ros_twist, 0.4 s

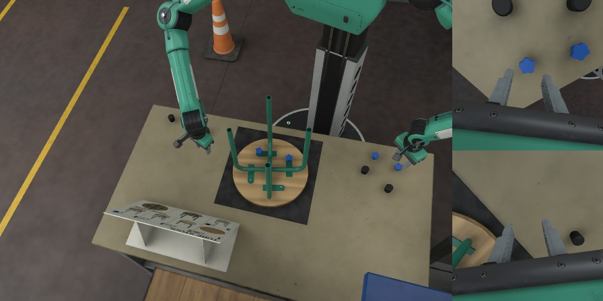R 515 -284 115, -1 1 -100, -13 -99 0, 43. L 161 404 82, -1 -1 -100, -47 -88 1, 42. Base. Camera 1001 336 1431, -35 -35 -87, -55 83 -12

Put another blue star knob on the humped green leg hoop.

right_twist: {linear: {x: 0.001, y: 0.000, z: -0.001}, angular: {x: 0.00, y: 0.00, z: 0.00}}
right_gripper: {position: 0.043}
left_twist: {linear: {x: -0.006, y: 0.006, z: -0.038}, angular: {x: 0.00, y: 0.00, z: -0.02}}
left_gripper: {position: 0.042}
cmd_vel: {linear: {x: 0.000, y: 0.000}, angular: {z: 0.000}}
